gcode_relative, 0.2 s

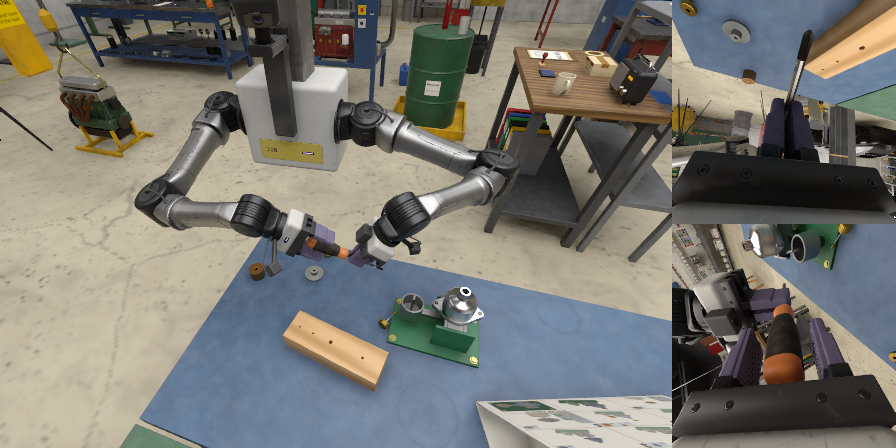R 454 203 255, -14 86 -49, 8 -49 -87, 52. L 441 282 213, 9 -56 -82, 99 16 0, 5. Base. Camera 921 356 787, -70 -18 -69, -23 97 -2

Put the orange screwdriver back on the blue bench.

T1 G91 G1 X1.1 Y-9.7 Z5.3
T2 G91 G1 X0.0 Y0.0 Z0.0 A0.0 B0.0 C0.0 S0.0
